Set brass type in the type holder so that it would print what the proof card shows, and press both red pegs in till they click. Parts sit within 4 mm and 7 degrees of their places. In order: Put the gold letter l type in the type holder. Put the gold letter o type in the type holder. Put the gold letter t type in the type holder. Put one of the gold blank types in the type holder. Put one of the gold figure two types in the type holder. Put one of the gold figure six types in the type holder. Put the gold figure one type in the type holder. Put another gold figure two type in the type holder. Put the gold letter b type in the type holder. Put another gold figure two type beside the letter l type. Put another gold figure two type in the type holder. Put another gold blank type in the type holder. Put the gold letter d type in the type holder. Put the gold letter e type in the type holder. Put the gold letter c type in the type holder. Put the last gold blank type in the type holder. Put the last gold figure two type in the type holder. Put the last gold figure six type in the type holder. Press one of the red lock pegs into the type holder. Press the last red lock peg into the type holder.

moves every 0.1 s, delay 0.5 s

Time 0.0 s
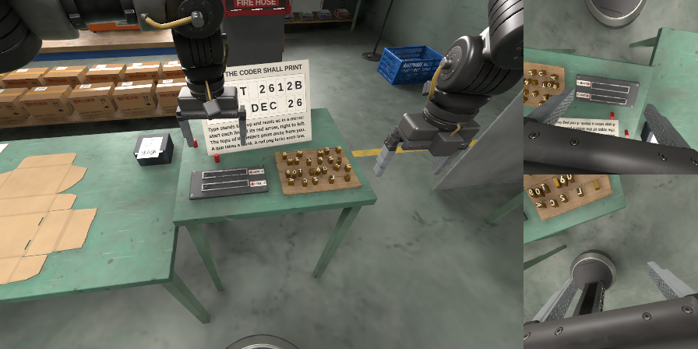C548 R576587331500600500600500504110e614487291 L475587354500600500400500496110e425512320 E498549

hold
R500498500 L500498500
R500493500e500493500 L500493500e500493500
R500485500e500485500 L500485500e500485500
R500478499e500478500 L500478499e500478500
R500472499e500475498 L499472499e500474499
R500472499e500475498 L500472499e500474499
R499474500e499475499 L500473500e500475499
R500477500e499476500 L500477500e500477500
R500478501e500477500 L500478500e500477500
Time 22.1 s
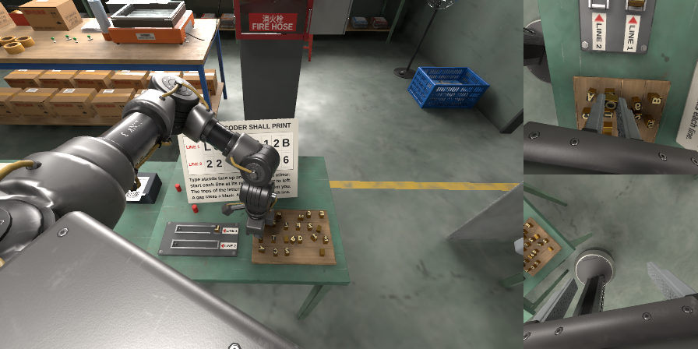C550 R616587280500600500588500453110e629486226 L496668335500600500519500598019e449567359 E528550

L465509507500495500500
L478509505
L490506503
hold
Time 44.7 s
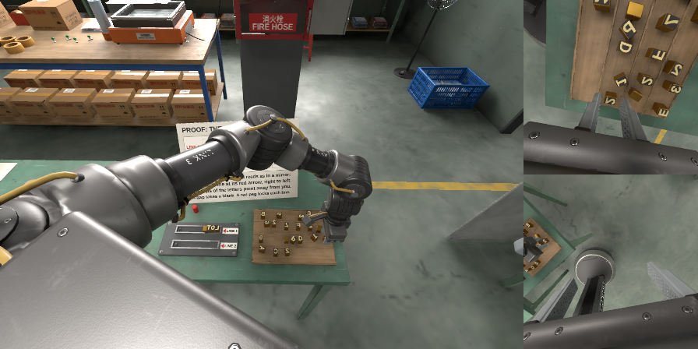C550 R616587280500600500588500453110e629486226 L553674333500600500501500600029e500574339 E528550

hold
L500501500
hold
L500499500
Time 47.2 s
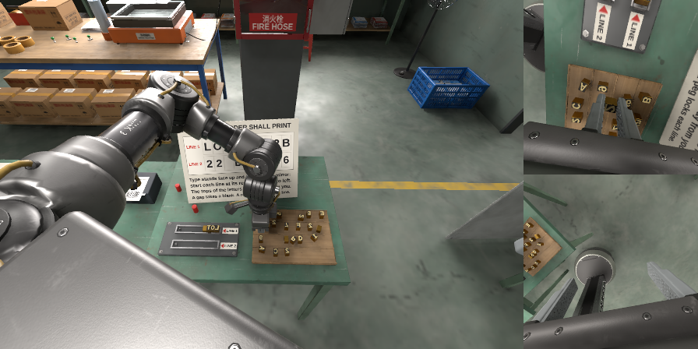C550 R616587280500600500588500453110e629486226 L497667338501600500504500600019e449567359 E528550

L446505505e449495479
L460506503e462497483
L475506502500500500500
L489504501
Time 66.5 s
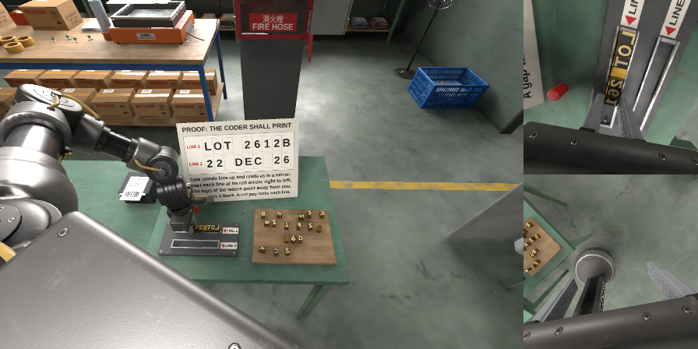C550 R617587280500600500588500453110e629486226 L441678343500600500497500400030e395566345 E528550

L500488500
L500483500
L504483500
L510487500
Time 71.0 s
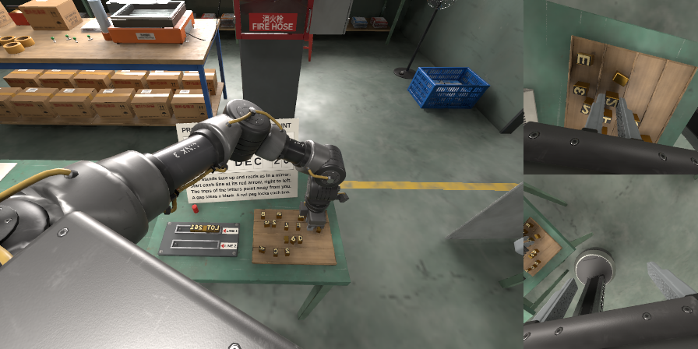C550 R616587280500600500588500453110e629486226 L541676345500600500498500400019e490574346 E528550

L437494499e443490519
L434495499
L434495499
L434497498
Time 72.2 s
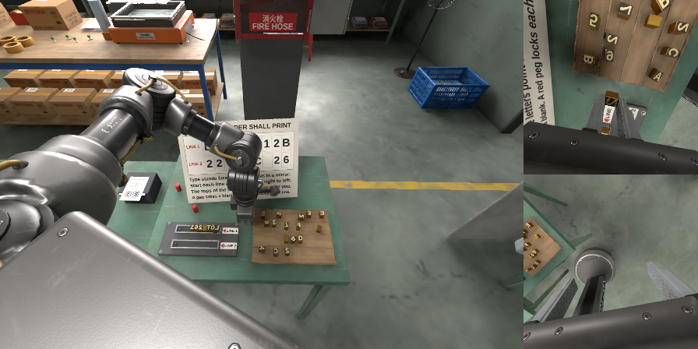C550 R616587280500600500588500453110e629486225 L486667344500600500498500400019e436565359 E528550

L446505499
L460506500
L475506500
L489504500
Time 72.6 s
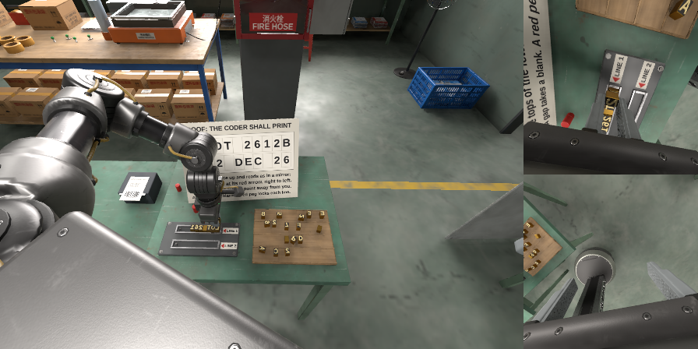C550 R617587280500600500588500453110e629486226 L461668344500600500498500400019e411563353 E528550

hold
L500500500
hold
L499500500500501500500
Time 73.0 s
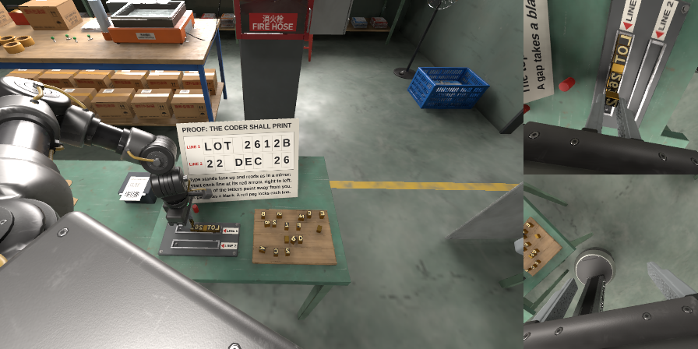C550 R617587280500600500588500453110e630486226 L440670343500600500498500400019e392562343 E528550

hold
hold
L501499500
L501502500
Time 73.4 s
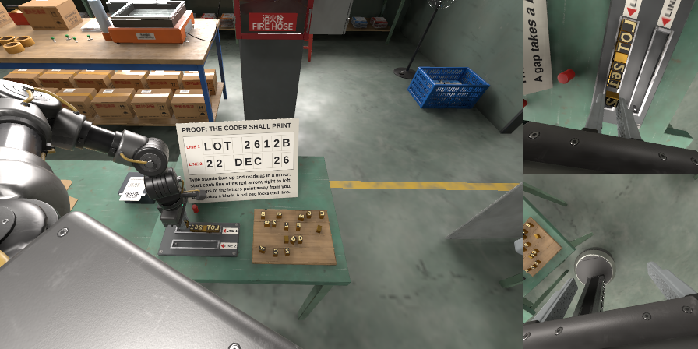C550 R616587280500600500588500453110e629486226 L436671343500600500498500400019e389562341 E528550

L501508499
L500512499
L500513499
L500512500
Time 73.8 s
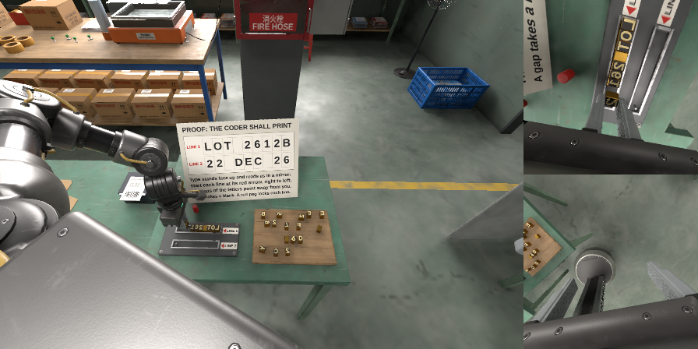C550 R617587280500600500588500453110e629486226 L436671343500600500497500400019e389562341 E528550

L500510500
L501507499
L502504500
L503502500
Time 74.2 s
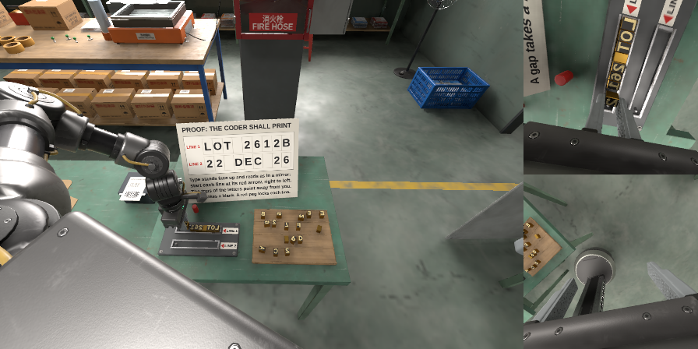C550 R616587280500600500588500453110e629486226 L436674343500600500497500400019e390563342 E528550

L503501500
hold
L502500499
hold
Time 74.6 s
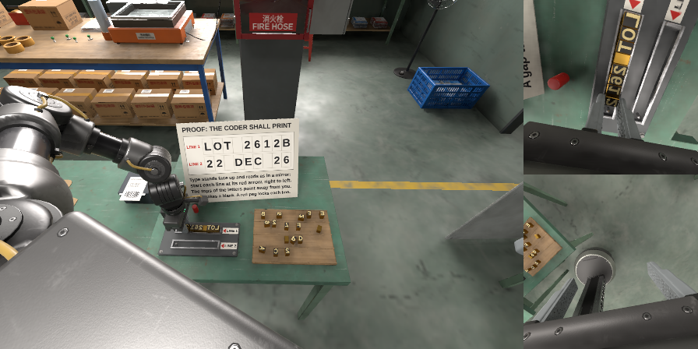C550 R617587280500600500588500453110e629486226 L437678343500600500497500400019e391565342 E528550

L501500500
hold
L501500500500500500515
L501500500500500500509
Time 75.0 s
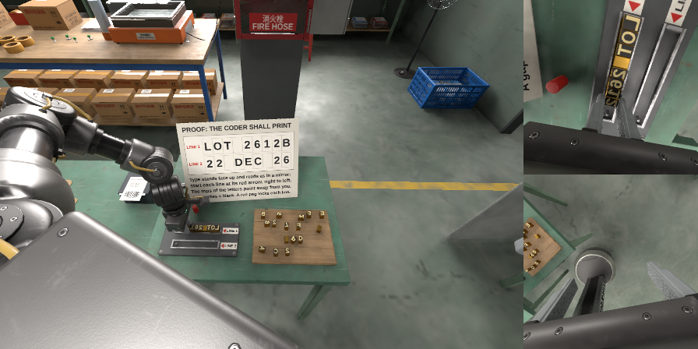C550 R617587280500600500588500453110e629486226 L437678343500600500497500400019e392566343 E528550

hold
hold
L499499499
L499495499
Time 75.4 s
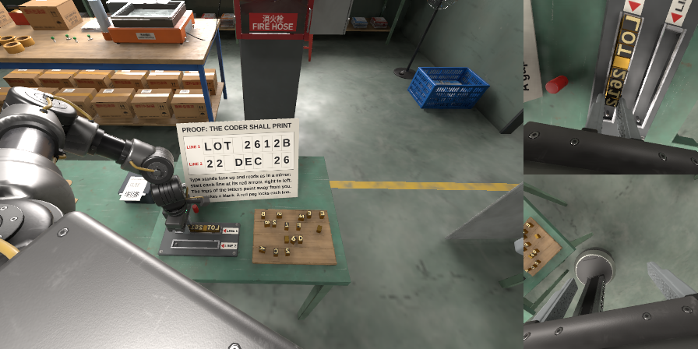C550 R617587280500600500588500453110e629486226 L438679343500600500497500400019e393566343 E528550

L500490500
L501485500
L502483500e496489500
L506485501e501491503
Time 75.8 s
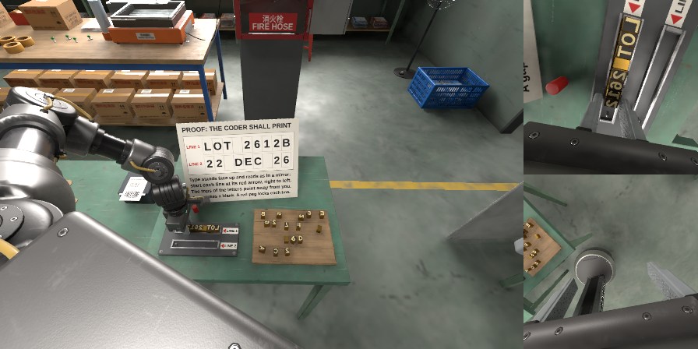C550 R616587280500600500588500453110e629486226 L438679343500600500497500400028e393566343 E528550

L514488503e509494508
L528491506e524499516
L543493510e537501523
L555495512e551504527
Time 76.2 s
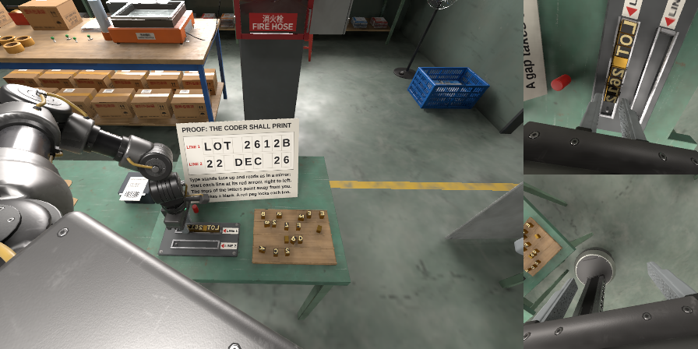C550 R617587280500600500588500453110e629486226 L438674343500600500497500400028e391565342 E528550

L561496513e557502527
L562498513
L563500514
L562503513500499500500
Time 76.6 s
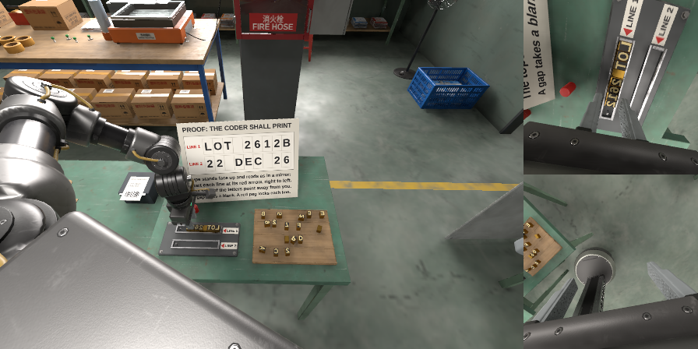C550 R617587280500600500588500453110e629486226 L445670344500600500497500400028e395562345 E528550

L562505513
L558507512
L551508511
L537509507
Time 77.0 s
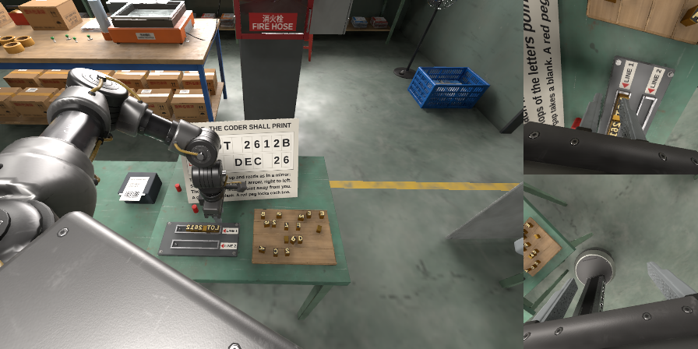C550 R616587280500600500588500453110e629486226 L468669349500600500497500400028e416563355 E528550

L524509505
L511506502
L503502501
hold
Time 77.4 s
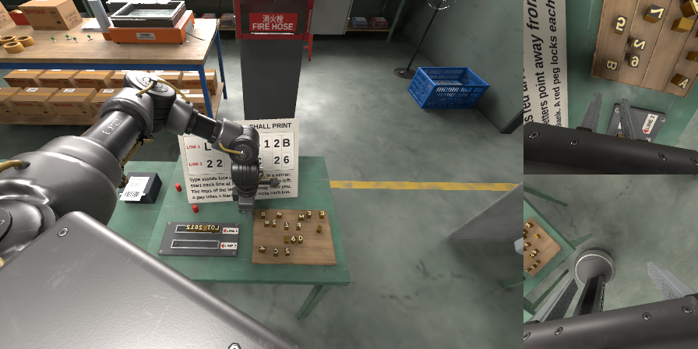C550 R616587280500600500588500453110e629486226 L492671355499600500498500400028e440567359 E528550

hold
L500500500
L500502500
L500505500
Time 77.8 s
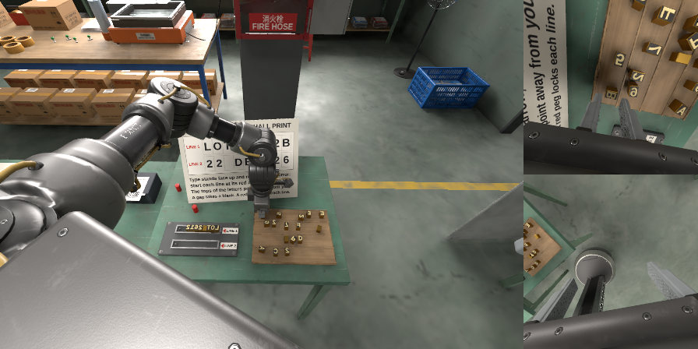C550 R616587280500600500588500453110e629486226 L501674356499600500498500400028e451570358 E528550

L499509500
L499512500
L500512500
L500509500
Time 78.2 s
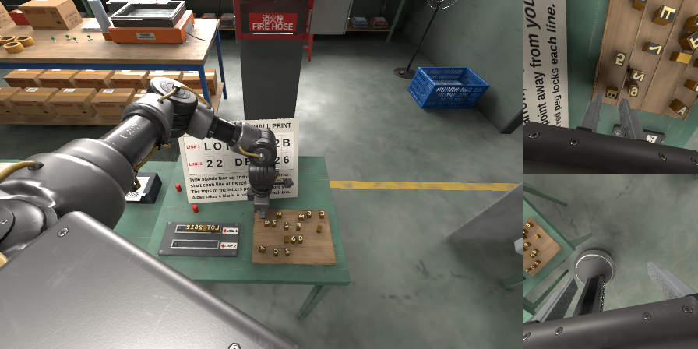C550 R616587280500600500588500453110e629486226 L501674356500600500498500400028e451570358 E528550

L500506500500500500482
hold
hold
hold
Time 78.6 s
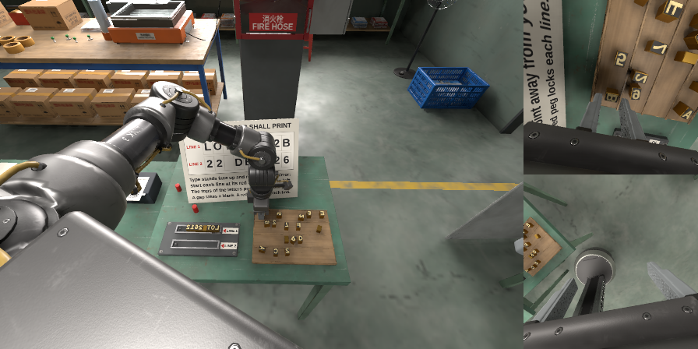C550 R617587280500600500588500453110e629486226 L501678356500600500498500400028e451572358 E528550

L500497500
L500491500
L500484500
L500479499
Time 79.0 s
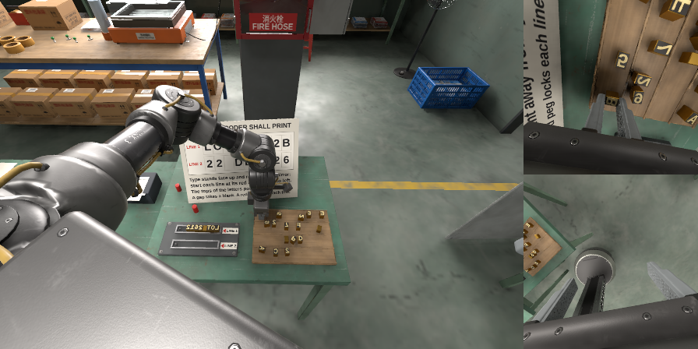C550 R616587280500600500588500453110e629486226 L501680356500600500498500400019e452574357 E528550

L496479499
L490483498
L477489495e478487503
L462491493
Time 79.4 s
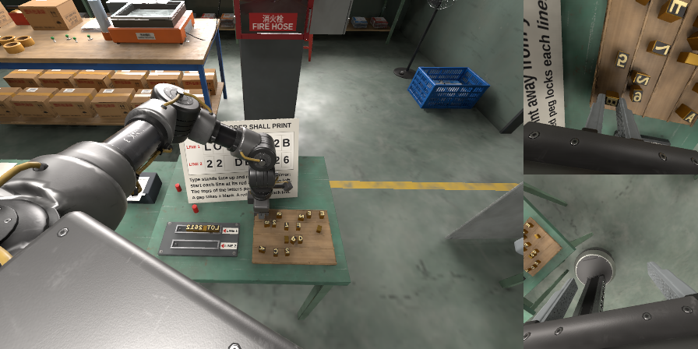C550 R616587280500600500588500453110e629486225 L501678356500600500498500400018e451573358 E528550

L447492490
L438493488
L433495487
L433497486
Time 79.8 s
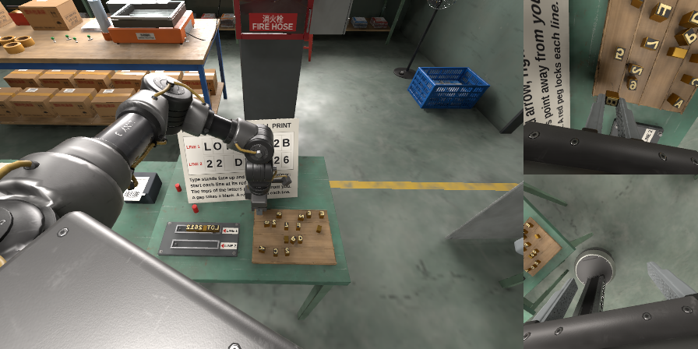C550 R616587280500600500588500453110e629486226 L498670356500600500498500400018e448568359 E528550

L433500486
L434502486500501500500
L436504487
L440505488
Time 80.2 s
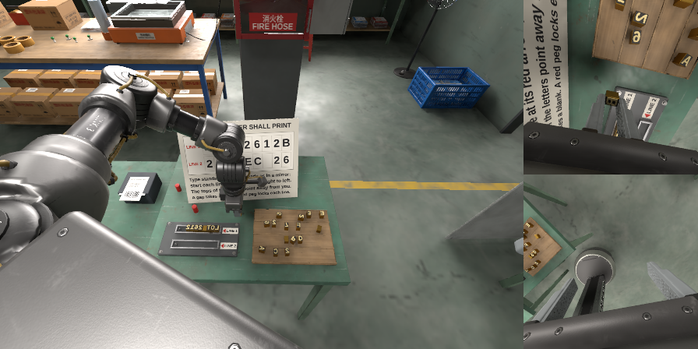C550 R616587280500600500588500453110e629486225 L478667352500600500498500400018e430564358 E528550

L451507490
L467508493
L482507496e489497492
Le496497498
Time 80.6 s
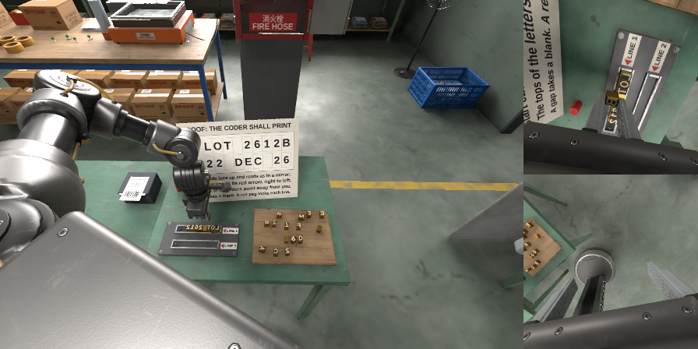C550 R616587280500600500588500453110e629486225 L451667347500600500497500400018e405562351 E528550

hold
hold
L500500500
L500501500
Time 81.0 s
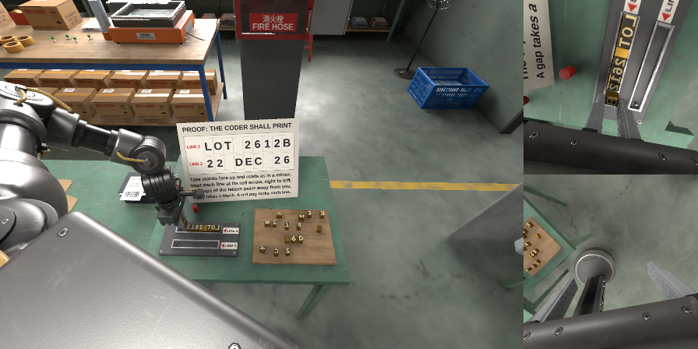C550 R617587280500600500588500453110e630486226 L434670343500600500497500400018e388561340 E528550

L500506500
L500511500
L500513499
L500512499
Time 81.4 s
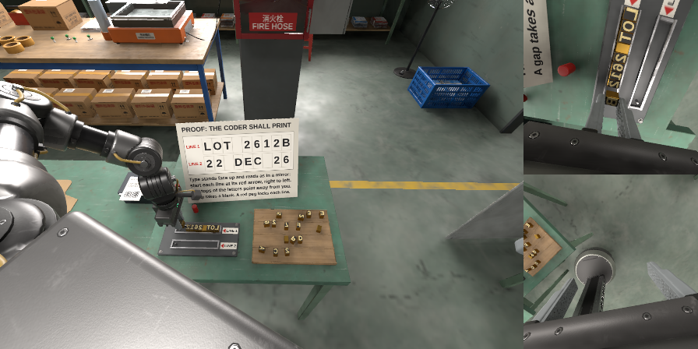C550 R616587280500600500588500453110e629486225 L433671343500600500497500400018e386560339 E528550

L500511500
L500509500
L501505500
L502502500
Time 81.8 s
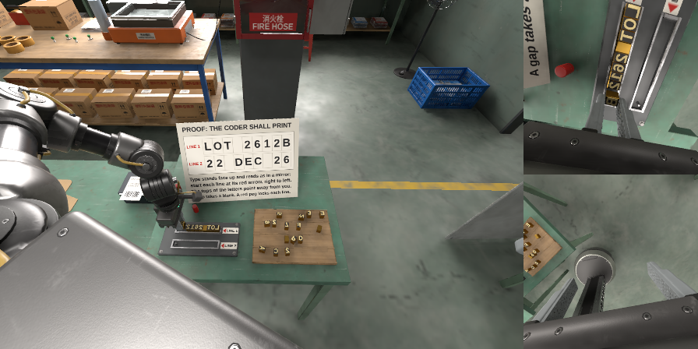C550 R617587280500600500588500453110e629486226 L433674343500600500497500400018e387562340 E528550

L503501500
L504501500
hold
hold
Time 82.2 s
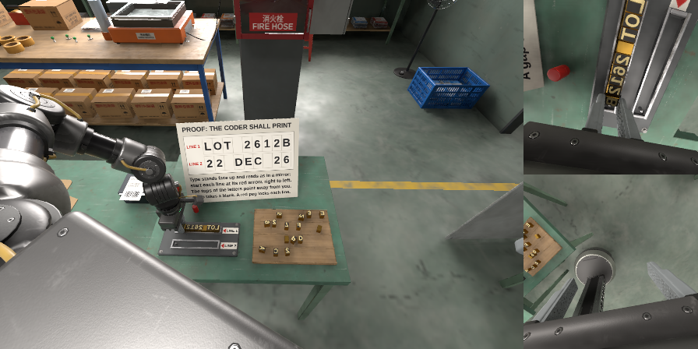C550 R617587280500600500588500453110e629486226 L433678343500600500497500400018e389564341 E528550

hold
hold
L502500499500500500515
L502500499500500500508
